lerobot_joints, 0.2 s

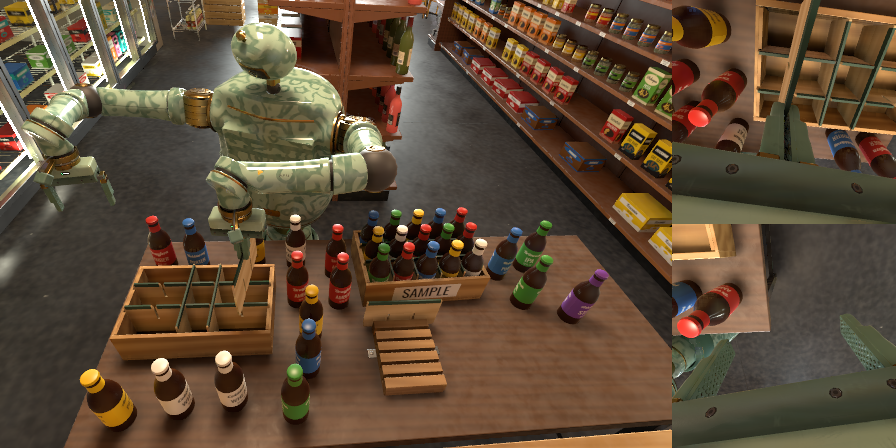R joints 110 72 -88 107 141 -125 50, 445 -384 269, 0 1 -100, 50 -87 -1, 110. L joints 117 23 -99 95 140 -106 117, 482 74 268, 0 1 -100, 22 -98 -1, 3. Torso joints 296. Base. Camera 1008 396 898, -73 -15 -66, -26 96 6
{"right_j1.pos": 109.7, "right_j2.pos": 71.7, "right_j3.pos": -87.8, "right_j4.pos": 107.1, "right_j5.pos": 141.4, "right_j6.pos": -125.2, "right_j7.pos": 50.2, "right_grip.pos": 100, "left_j1.pos": 117.2, "left_j2.pos": 22.6, "left_j3.pos": -99.0, "left_j4.pos": 95.3, "left_j5.pos": 140.0, "left_j6.pos": -105.8, "left_j7.pos": 117.2, "left_grip.pos": 3, "t1.pos": 296.4, "forward.pos": 0.0, "left.pos": 0.0, "turn_left.pos": 0.0}

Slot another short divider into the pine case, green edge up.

{"right_j1.pos": 109.8, "right_j2.pos": 71.7, "right_j3.pos": -87.8, "right_j4.pos": 107.2, "right_j5.pos": 141.4, "right_j6.pos": -125.2, "right_j7.pos": 50.3, "right_grip.pos": 100, "left_j1.pos": 113.2, "left_j2.pos": 20.1, "left_j3.pos": -99.0, "left_j4.pos": 94.0, "left_j5.pos": 135.3, "left_j6.pos": -102.7, "left_j7.pos": 122.6, "left_grip.pos": 0, "t1.pos": 296.4, "forward.pos": 0.0, "left.pos": 0.0, "turn_left.pos": 0.0}
